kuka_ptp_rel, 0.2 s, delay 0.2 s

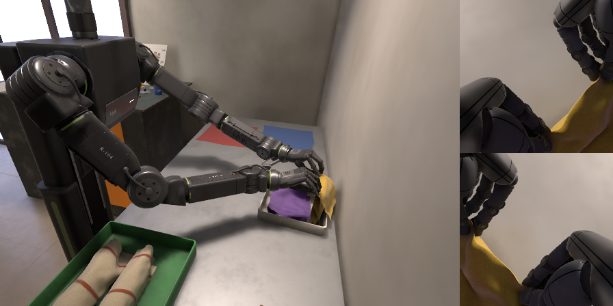R joints 33 1 -36 59 -79 -28 92, 718 -47 926, 81 -5 -58, 58 12 80, 0, tips 13 32 104, 18 44 106, 4 45 105, -10 38 103, -23 40 92. L joints 50 11 -59 40 30 19 11, 744 44 925, 74 -35 -58, -46 38 -80, 0, tips 13 -32 104, 17 -43 106, 3 -46 105, -11 -38 102, -24 -40 92. Torso joints 781. Base. Camera 521 -703 1383, -9 88 -48, 99 11 3

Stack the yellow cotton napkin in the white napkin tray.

R: PTP_REL {A1 -1.06, A2 0.30, A3 -0.56, A4 1.64, A5 3.37, A6 -1.05, A7 -2.61}
L: PTP_REL {A1 -0.89, A2 1.31, A3 -0.39, A4 2.03, A5 0.40, A6 -1.42, A7 0.40}
L: GRIP(0.0)
